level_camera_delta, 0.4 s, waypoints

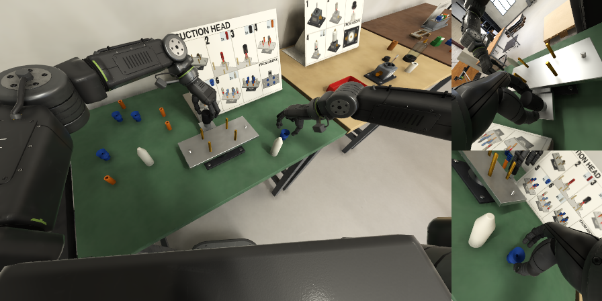R 215 455 386, 0 100 0, -72 0 69, 41, tips 13 12 104, 20 66 106, 5 67 105, -8 34 55, -18 33 50. L -68 412 415, -1 100 0, -89 -1 45, 37, tips 13 -15 105, 20 -64 106, 6 -64 105, -8 -33 54, -18 -33 48. Base. Camera 505, 0 84 54, 100 0 0

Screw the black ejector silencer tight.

R499500499500500500501t500500500i500500500m500500500r500500500l500500499 L499500497501400500501t500500500i500500500m500499500r500500501l500500501 B500500500
